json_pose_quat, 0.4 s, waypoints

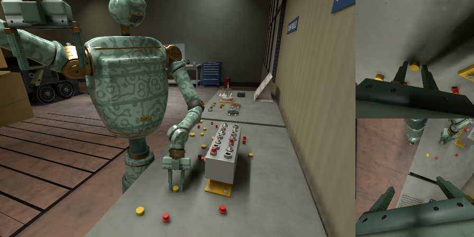R 382 -333 1383, 0 0 -100, 42 91 0, 110. L 407 -27 879, 28 -30 -91, 70 72 -2, 36. Base. Camera 901 -367 1395, -76 56 -34, 60 80 -4
{"right": {"position": [0.382, -0.333, 1.383], "rotation": [0.001, 0.216, 0.976, 0.001], "gripper": 0.110}, "left": {"position": [0.407, -0.027, 0.879], "rotation": [0.190, 0.366, 0.907, -0.087], "gripper": 0.036}, "base": [0.000, 0.000, 0.000]}

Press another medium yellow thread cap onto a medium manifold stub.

{"right": {"rotation": [0.000, 0.216, 0.976, 0.002]}, "left": {"position": [0.408, -0.027, 0.879], "gripper": 0.000}}
